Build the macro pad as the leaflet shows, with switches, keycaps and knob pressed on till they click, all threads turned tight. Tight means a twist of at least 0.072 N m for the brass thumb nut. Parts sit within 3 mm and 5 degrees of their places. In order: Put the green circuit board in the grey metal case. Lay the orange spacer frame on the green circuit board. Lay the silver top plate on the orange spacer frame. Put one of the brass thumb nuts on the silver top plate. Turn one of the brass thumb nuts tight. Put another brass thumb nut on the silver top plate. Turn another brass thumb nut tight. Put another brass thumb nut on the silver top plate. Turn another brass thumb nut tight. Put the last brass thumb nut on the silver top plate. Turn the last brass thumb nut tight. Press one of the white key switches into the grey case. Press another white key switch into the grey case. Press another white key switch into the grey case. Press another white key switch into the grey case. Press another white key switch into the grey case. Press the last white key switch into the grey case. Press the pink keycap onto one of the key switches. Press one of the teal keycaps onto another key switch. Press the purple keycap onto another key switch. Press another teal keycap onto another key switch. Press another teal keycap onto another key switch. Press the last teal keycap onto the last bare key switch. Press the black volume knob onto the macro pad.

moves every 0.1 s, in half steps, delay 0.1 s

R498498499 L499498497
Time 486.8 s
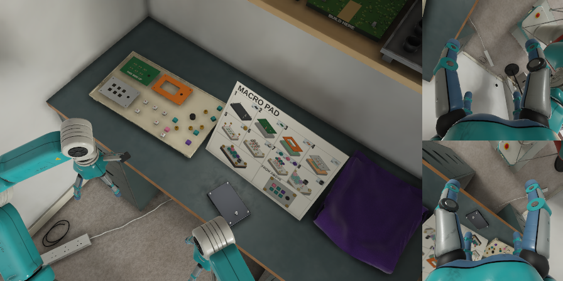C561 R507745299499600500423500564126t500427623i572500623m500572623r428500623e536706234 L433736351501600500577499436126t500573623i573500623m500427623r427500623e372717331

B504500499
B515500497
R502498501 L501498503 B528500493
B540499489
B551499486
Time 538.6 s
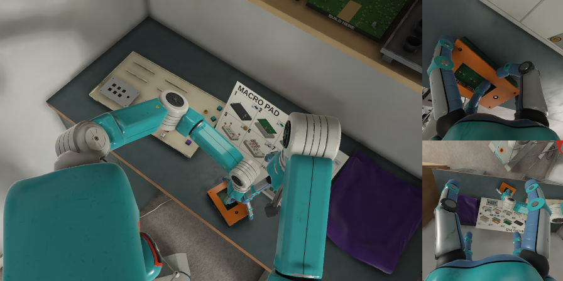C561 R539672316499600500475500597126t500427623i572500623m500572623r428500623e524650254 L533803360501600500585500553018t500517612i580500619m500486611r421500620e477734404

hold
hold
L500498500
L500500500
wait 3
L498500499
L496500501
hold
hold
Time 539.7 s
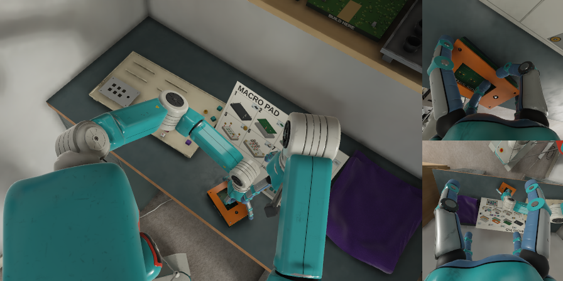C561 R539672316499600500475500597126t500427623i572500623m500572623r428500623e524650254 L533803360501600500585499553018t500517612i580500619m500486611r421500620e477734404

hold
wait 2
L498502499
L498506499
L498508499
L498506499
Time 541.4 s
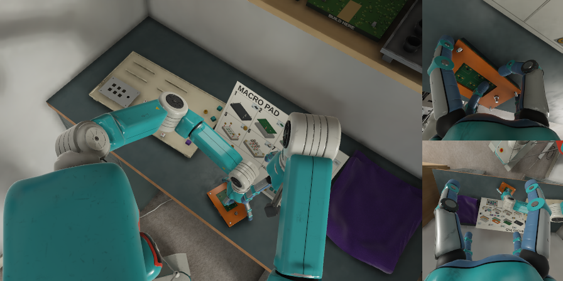C561 R539672316499600500475500597126t500427623i572500623m500572623r428500623e524650254 L533806361501600500585500553028t500522612i581500619m500481611r419500619e476736403

Li509500493r490500493
L498496499i506500495r494500495
L498486499
L498476499
L498464499r497500497
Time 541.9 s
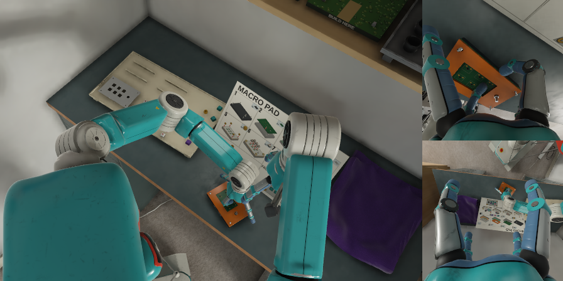C561 R539672316499600500475500597126t500427623i572500623m500572623r428500623e524650254 L533805360501600500585500553033t500523611i595500610m500477611r406500610e476735404

L494460498502500501500r498500498
L482468490
L468480482
L466490481r498500498
L473496485
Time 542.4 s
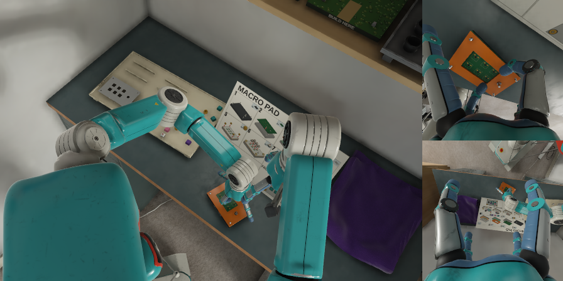C561 R539672316499600500475500597126t500427623i572500623m500572623r428500623e524650254 L530797358501600501585499553033t500523611i596500609m500477611r407500612e476733406

L486498491r498500498
Lr496500496
hold
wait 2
L498482499500498500500t500508501m500491501
L495462503500496500500t500511505m500483509
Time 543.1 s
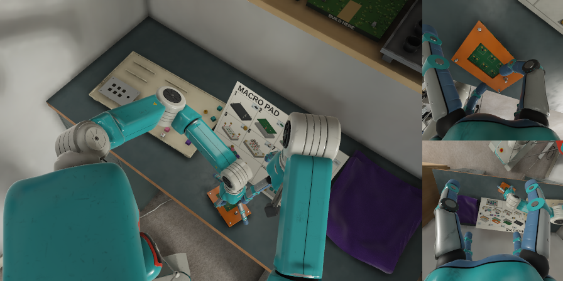C561 R539672316499600500475500597126t500427623i572500623m500572623r428500623e524650254 L527797357500600501585499553033t500523611i596500609m500477611r408500612e475733407

L485440514500496500500t500521512m500476512
L468428528500494500500t500521510m500478509
L443440549500492500500
L421462570500490500500
L409482582500490500500
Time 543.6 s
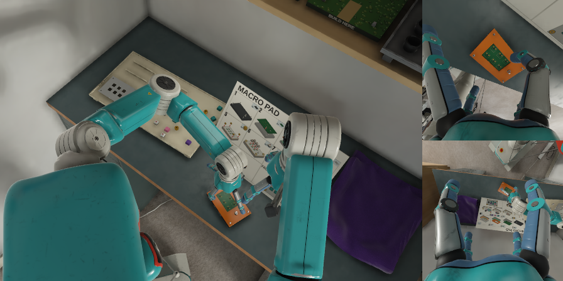C561 R539672316499600500475500597126t500427623i572500623m500572623r428500623e524650254 L520783363501600501582499557084t500548623i596500609m500451623r408500612e469726415

L404494585499490502500t500502500
L404498585499490502500
L407498588500490500500
L410498591500492500500
L410498593500492500500
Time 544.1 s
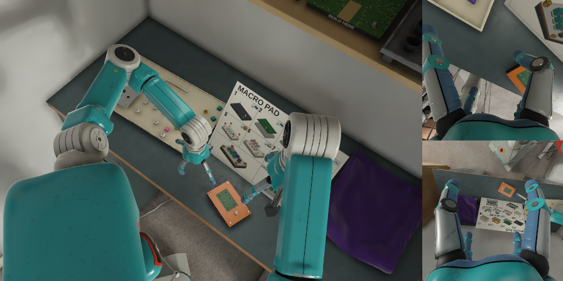C561 R539672316499600500475500597126t500427623i572500623m500572623r428500623e524650254 L495781385500600500576499564090t500552623i596500609m500448623r408500612e439712430

L412496594499490502500
L415496595499490502500
L417496597500490500500
L417498597500490500500
L417498597500490500500
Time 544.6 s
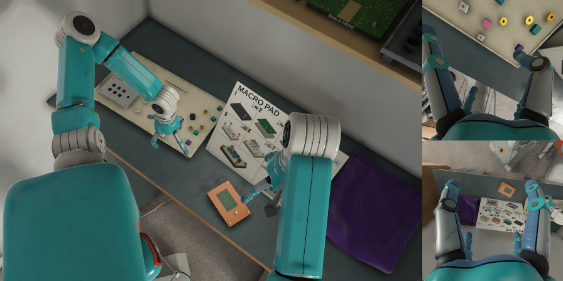C561 R539672316499600500475500597126t500427623i572500623m500572623r428500623e524650254 L472781411500600500571500571090t500552623i596500609m500448623r408500612e418683429

L418496600500490500500
L420496601500490500500
L421498599500490500500
L420498601500492500500
L420496601500492500500
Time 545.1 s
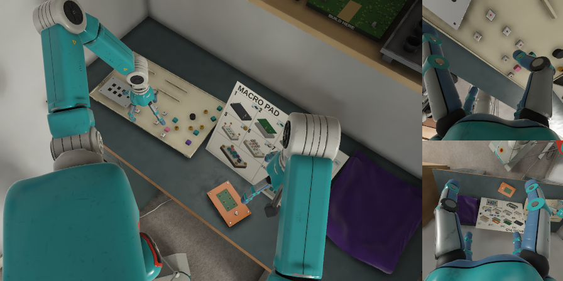C561 R539672316499600500475500597126t500427623i572500623m500572623r428500623e524650254 L450781438500600500563500577090t500552623i596500609m500448623r408500612e415666424

L422496599500490500500
L424498595498490499500
L427502590498492499500
L434506584500494500500
L455510557
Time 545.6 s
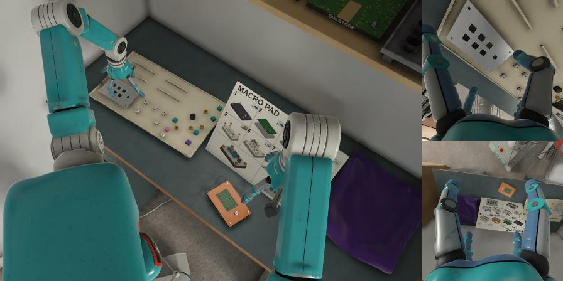C561 R539672316499600500475500597126t500427623i572500623m500572623r428500623e524650254 L429781465500600499556500583090t500552623i596500609m500448623r408500612e413669425

L473514531
L488508513
L497502503
hold
hold
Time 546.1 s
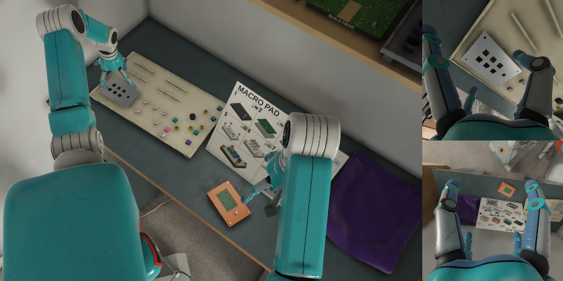C561 R539672316499600500475500597126t500427623i572500623m500572623r428500623e524650254 L422784473500600500555500583090t500552623i596500609m500448623r408500612e412676427

hold
hold
L500508494501500498500
L502522488503500499500
L502540482503500499500
L505550478503500497500
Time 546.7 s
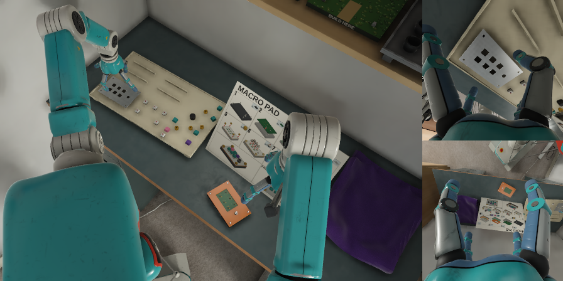C561 R539672316499600500475500597126t500427623i572500623m500572623r428500623e524650254 L423788472501600501555499583090t500552623i596500609m500448623r408500612e412676427

L503544484
L501534492
L499524497
L500520500
L500510500
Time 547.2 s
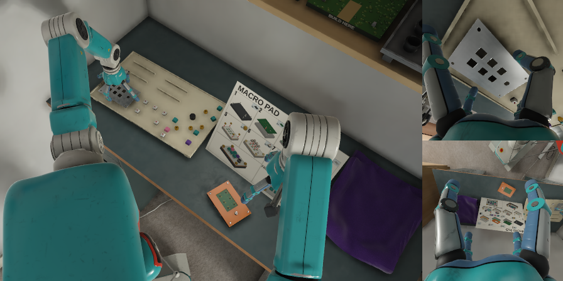C561 R539672316499600500475500597126t500427623i572500623m500572623r428500623e524650254 L423798469502600502555497583090t500552623i596500609m500448623r408500612e412684428

hold
hold
Lt500495500m500504500
Lt500488497m500512497
Lm500512496
Lt500491496m500507497
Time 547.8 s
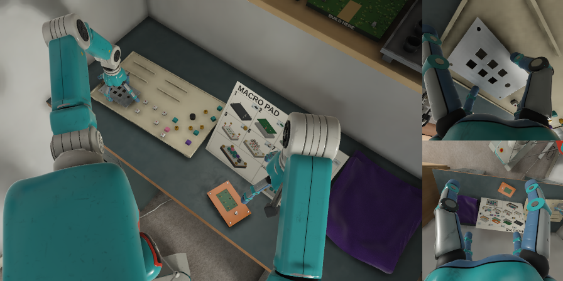C561 R539672316499600500475500597126t500427623i572500623m500572623r428500623e524650254 L423799469502600502555497583076t500544622i596500609m500455622r408500612e412685429

Lt500497501m500508497
Lt500495500i497500503m500512495r498500499
Lt500499499i501500499m500504497r496500496
Lt500497495i501500499m500503495
Lt500498495m500501496r497500497
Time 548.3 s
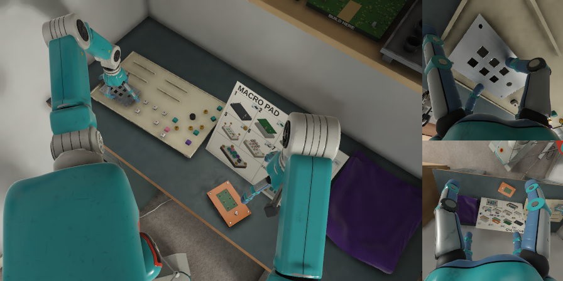C561 R539672316499600500475500597126t500427623i572500623m500572623r428500623e524650254 L423799469502600502555497583056t500537619i595500610m500467616r406500611e412685429

Lt500497495
Lt500497496
Lt500497498
Lt500499502i501500499m500504498r501500502
Lt500501502i502500498m500499500r499500500
Lt500500499m500501500
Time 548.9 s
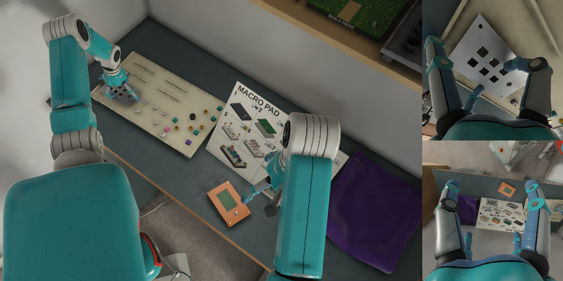C561 R539672316499600500475500597126t500427623i572500623m500572623r428500623e524650254 L423799469502600502555497583049t500532615i594500610m500470612r404500608e412685429

L500490500i503500497m500498501
L500480500
L500470500t500499499m500499500
L498466499
L498462499i503500497
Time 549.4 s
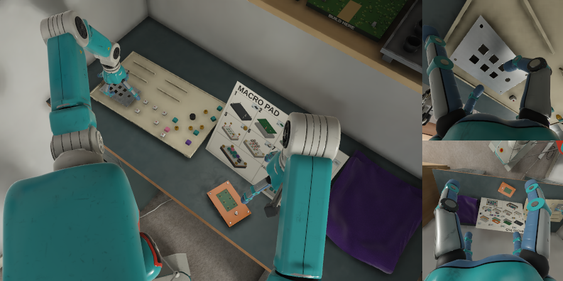C561 R539672316499600500475500597126t500427623i572500623m500572623r428500623e524650254 L423795469502600502555497583050t500532613i594500610m500468612r403500608e412682428

L498464499
L500476500
hold
hold
hold
hold
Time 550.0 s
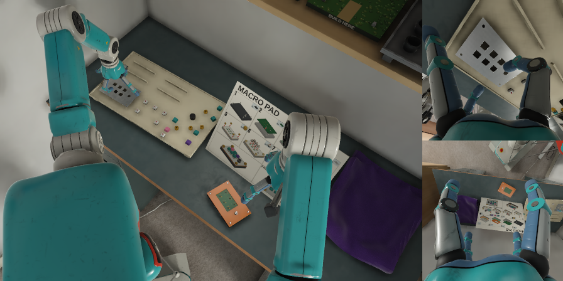C561 R539672316499600500475500597126t500427623i572500623m500572623r428500623e524650254 L423789469502600502555497583050t500532612i594500610m500468612r403500608e412676427

L497484501t500502502m500496505
L499472504499500502500t500508508m500487511
L496470511t500520510m500481510
L496476518497500501500
L495488522
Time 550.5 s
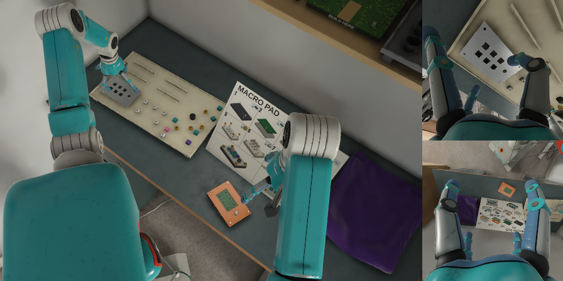C561 R539672316499600500475500597126t500427623i572500623m500572623r428500623e524650254 L423785471501600502555498583078t500545621i594500610m500454623r403500608e412674426

L496500520497500501500
L496502511
hold
hold
hold
hold
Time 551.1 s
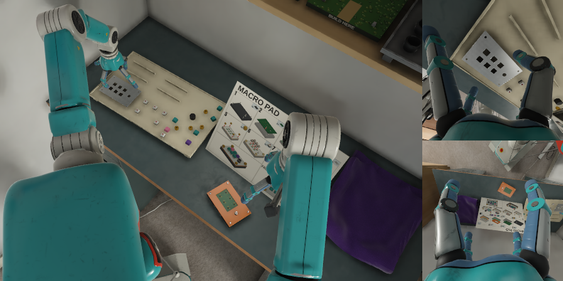C561 R539672316499600500475500597126t500427623i572500623m500572623r428500623e524650254 L422784474500600500555500583090t500552623i594500610m500449623r403500608e412676427

L498498499
L499500497
L499510496
L501522490501500498500
L505538485503500497500
L506550481
L505546485
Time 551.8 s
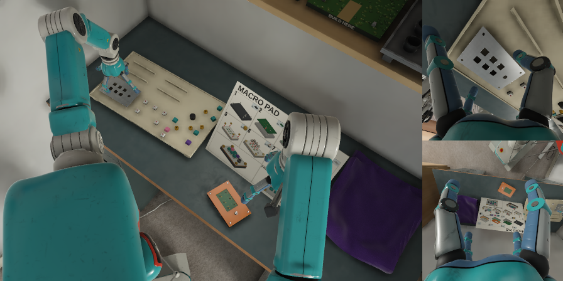C561 R539672316499600500475500597126t500427623i572500623m500572623r428500623e524650254 L423791472501600502555498583090t500552623i594500610m500449623r403500608e412679427

L502534492
L501524498
L500520500
L500512500
hold
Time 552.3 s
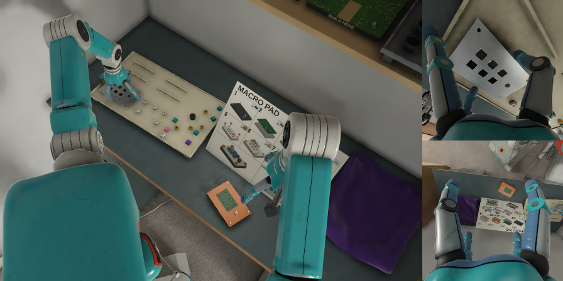C561 R539672316499600500475500597126t500427623i572500623m500572623r428500623e524650254 L424799470501600502555498583090t500552623i594500610m500449623r403500608e413686429

hold
Lt500495500i502500498m500504500
Lt500488497m500512497
Lm500512496
Lt500501501m500502501r501500501
Lt500492501i500500499m500512499r504500503
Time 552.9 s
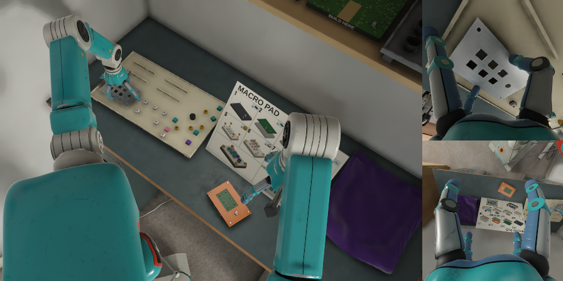C561 R539672316499600500475500597126t500427623i572500623m500572623r428500623e524650254 L424799470501600502555498583074t500543621i594500611m500456621r403500608e413686429

Li497500502m500512499r505500504
L498500499501500498500t500491499i496500503m500512498r505500504
L498494499i497500502r505500504
L500484500i499500501r505500504
L500472500r506500504
